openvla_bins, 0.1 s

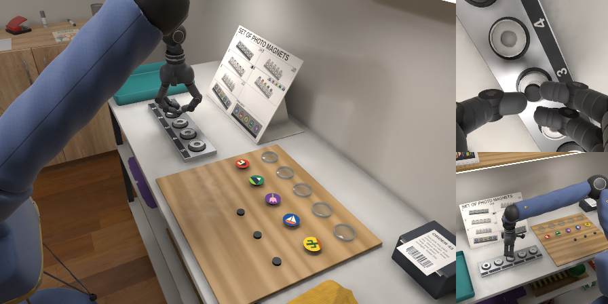R -164 -140 1241, 0 82 58, -100 -5 6, 10, tips 0 -17 159, 15 17 161, -15 13 159. Base. Camera 672, 0 -82 -57

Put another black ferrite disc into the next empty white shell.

121 120 142 128 128 128 0 128 128 128 128 128 128 128 128 128 128 128 128
